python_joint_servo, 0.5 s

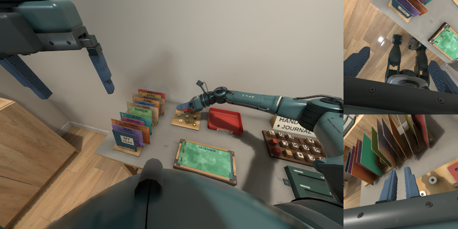R joints 71 49 -91 84 -36 36 -52, 545 -115 111, 24 85 -47, 79 -45 -42, 15. L joints 139 42 -100 113 -47 97 -109, 321 145 400, 0 0 -100, 0 -100 0, 110. Torso joints 399. Base. Head -8 47. Camera 109 -11 527, 68 -10 -73, -14 -99 0
right.servo_j([1.231, 0.853, -1.594, 1.470, -0.621, 0.626, -0.909])
right.gripper.move(0.015)
left.servo_j([2.430, 0.728, -1.745, 1.981, -0.827, 1.696, -1.897])
left.gripper.move(0.110)
torso.move(0.399)
base.move(0.000, 0.000, 0.000)
head.move(-0.140, 0.813)

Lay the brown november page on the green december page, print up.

right.servo_j([1.174, 0.638, -1.472, 1.210, -0.636, 0.665, -1.152])
